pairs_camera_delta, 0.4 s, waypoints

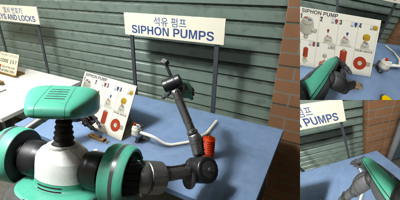R 114 -26 1247, -29 37 88, 90 -22 38, 96, tips 15 -12 123, 21 106 124, 4 106 125, -13 107 122, -28 104 102. L -261 133 1380, 70 71 13, -28 43 -86, 12, tips 15 -28 125, 15 -66 125, 6 -44 73, -10 -40 66, -21 -40 59. Base. Camera 786, -4 -90 -44

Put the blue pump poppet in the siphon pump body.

R: position x=+0 y=+0 z=+0 rotation rx=+0.0 ry=+0.1 rz=+0.0 | L: position x=-25 y=+17 z=+13 rotation rx=+0.0 ry=+0.3 rz=+0.2 grip=-1 thumb thumb_x=+0 thumb_y=+0 thumb_z=+0 index index_x=+0 index_y=+1 index_z=+0 middle middle_x=+0 middle_y=+0 middle_z=+1 ring ring_x=+0 ring_y=+0 ring_z=+0 little little_x=+0 little_y=+1 little_z=+1 | base forward=+0 left=+0 turn_left=+0.0
